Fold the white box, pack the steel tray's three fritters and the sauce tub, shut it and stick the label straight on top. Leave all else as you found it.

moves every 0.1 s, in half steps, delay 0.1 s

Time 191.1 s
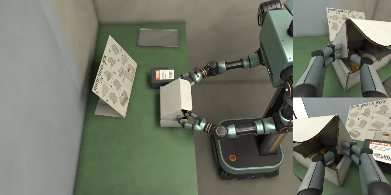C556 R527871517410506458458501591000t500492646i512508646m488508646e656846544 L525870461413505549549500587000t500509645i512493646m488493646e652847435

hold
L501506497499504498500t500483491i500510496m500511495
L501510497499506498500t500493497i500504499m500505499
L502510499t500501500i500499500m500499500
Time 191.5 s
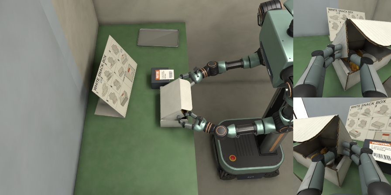C556 R527871517410506458458501591000t500492646i512508646m488508646e656846544 L525870461413506549549500587000t500510646i512493646m488493646e652847434

hold
L503506501t500501499i500498500m500498500
L505504503t500499499i500500499m500500499
L515500501t500502500i500497500m500497500
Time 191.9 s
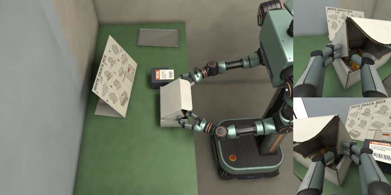C556 R527871517410506458458501591000t500492646i512508646m488508646e656846544 L525871461414506551551500586005t500512646i512491646m488490646e652847434

L528496501t500504500i500494500m500495500
L544494498500502500500t500512499i500486500m500487500
L551490496497506499500t500504500i500495501m500495501
L546484485493514498500t500508500i500492501m500491500
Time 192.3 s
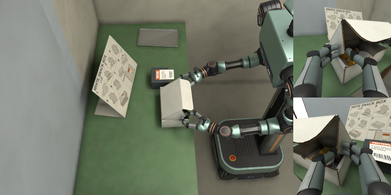C556 R527871517410506457457501590000t500492646i512508646m488508646e656846544 L530870461414506551551500586015t500517645i512484646m488485646e657846433

L529476478489522499500m500495500
L513468475485530499500t500507500i500493500m500493500
L501464477483532499500t500503500i500497500m500497500
L493462479482534497500t500505500i500495500m500495500
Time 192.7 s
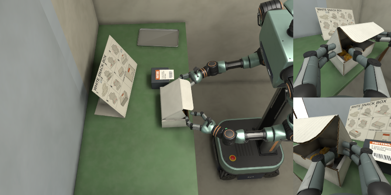C556 R527871517410506457457501590000t500492646i512508646m488508646e656846544 L538864457425513565566507575033t500526645i512476647m488476647e661845422

L489462485482534496500i500496500m500496500
L485462492480532496500t500506500i500494500m500494500
L482464502479532494500t500503500i500496500m500496500
L479466513479530494500t500505500i500495500m500495500
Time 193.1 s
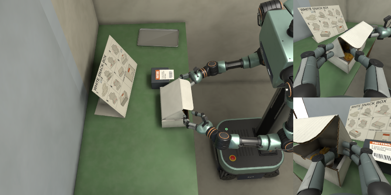C556 R527871517410506457457501590000t500492646i512508646m488508646e656846544 L536856455443525578582514556044t500531646i512470647m488470647e650844408

L476470523481530494500
L477476533481528494500t500506500i500495500m500494500
L477480539479528492500t500503500m500496500
L480488547478528490500t500505500i500494500m500494500
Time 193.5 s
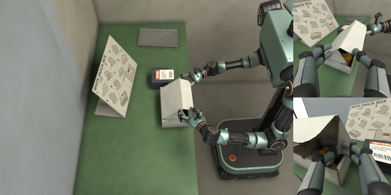C556 R527871517410506457457501590000t500492646i512508646m488508646e656846544 L531851460461539583592516535054t500536646i512466647m488465647e634844410

L482494554480528490500i500496500m500496500
L488502559481526487500t500506500i500494500m500495500
Rt500521488i500488495m500486494 L491506562481526487500t500504500i500496500
L492508566479526488500t500505500i500495500m500495500
